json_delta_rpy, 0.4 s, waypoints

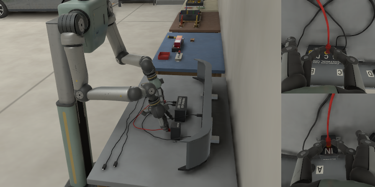R 551 -256 59, 38 1 -92, -3 100 0, 11, tips 0 -14 144, 23 78 145, 0 15 148, -23 88 140. L 486 10 90, 38 -1 -93, 3 100 0, 6, tips 0 12 143, 23 -87 141, 0 -12 146, -23 -87 141. Base. Camera 752 -1608 896, -22 88 -42, 97 22 -4

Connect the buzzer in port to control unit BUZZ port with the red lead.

{"right": {"position": {"x": -34.9, "y": -24.0, "z": 44.1}, "rotation": {"roll": 0.1, "pitch": -0.1, "yaw": -7.6}, "grip": 0.14, "thumb": {"thumb_x": 0.0, "thumb_y": -4.2, "thumb_z": 0.5}, "index": {"index_x": 0.0, "index_y": 13.0, "index_z": -7.0}, "middle": {"middle_x": 0.0, "middle_y": 2.7, "middle_z": -1.2}, "ring": {"ring_x": 0.0, "ring_y": 7.6, "ring_z": -5.6}}, "left": {"position": {"x": 0.8, "y": -14.8, "z": -4.1}, "grip": 0.00, "thumb": {"thumb_x": 0.0, "thumb_y": -33.1, "thumb_z": -21.1}, "index": {"index_x": 0.0, "index_y": 0.3, "index_z": 0.2}, "middle": {"middle_x": 0.0, "middle_y": 51.0, "middle_z": -47.0}, "ring": {"ring_x": 0.0, "ring_y": 0.3, "ring_z": 0.2}}}
